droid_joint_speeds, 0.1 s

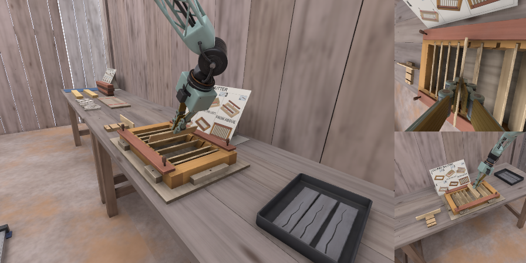R joints 7 56 81 43 57 -36, 940 85 120, -1 58 -82, 0 -82 -58, 6. Torso joints 195. Camera 526 -575 388, 58 74 -34, 79 -61 3

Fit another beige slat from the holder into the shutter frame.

[0.00, 0.04, 0.01, 0.02, -0.03, -0.04, 1.00, 0.000]
